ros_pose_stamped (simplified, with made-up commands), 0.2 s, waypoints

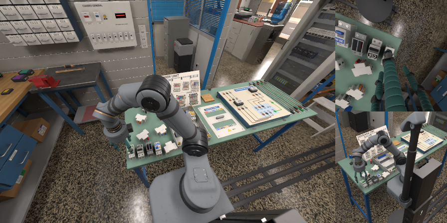R 375 282 105, 0 0 -100, -88 47 0, 77. Base. Camera 16 145 734, 65 -21 -73, -30 -95 0
pose: {position: {x: 0.3748, y: 0.2821, z: 0.1050}, orientation: {x: 0.513, y: -0.858, z: 0.001, w: 0.002}}
gripper: {position: 0.0769}
base: {forward: 0.0000, left: 0.0000, turn_left: 0.000}

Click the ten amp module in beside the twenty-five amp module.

pose: {position: {x: 0.3732, y: 0.2864, z: 0.1049}, orientation: {x: 0.512, y: -0.859, z: -0.002, w: 0.001}}
